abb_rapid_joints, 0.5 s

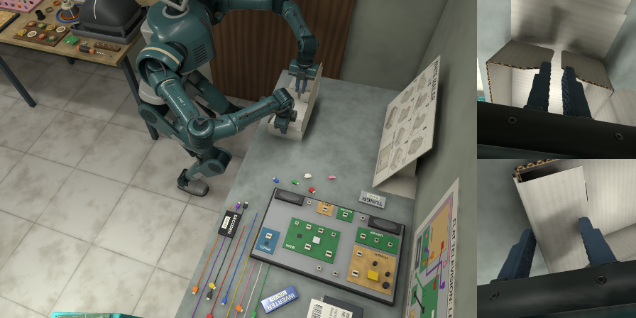R joints 83 43 -88 94 95 -73 51, 493 -140 779, 1 30 -95, 2 95 30, 52. L joints 84 23 -86 83 90 -85 -32, 502 56 786, -4 -14 -99, 100 -2 -4, 15. Torso joints 247. Base. Camera 705 -1056 1876, -25 52 -81, 94 33 -7
T_ROB_R: MoveAbsJ [82.8,42.6,-88.1,94.0,95.3,-73.4,50.8], vmax, fine, tool0;
T_ROB_R: g_MoveTo 52.1;
T_ROB_L: MoveAbsJ [83.5,23.4,-86.1,83.0,90.1,-84.7,-31.8], vmax, fine, tool0;
T_ROB_L: g_MoveTo 14.7;
Set_torso [246.6];
Set_base [0.0,0.0,0.0];

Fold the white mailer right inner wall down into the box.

T_ROB_R: MoveAbsJ [86.5,33.6,-94.9,90.8,86.8,-84.0,58.2], vmax, fine, tool0;
T_ROB_R: g_MoveTo 29.1;
T_ROB_L: MoveAbsJ [82.9,23.1,-86.6,82.1,89.7,-84.2,-32.3], vmax, fine, tool0;
T_ROB_L: g_MoveTo 16.1;
Set_base [0.0,-0.1,0.0];
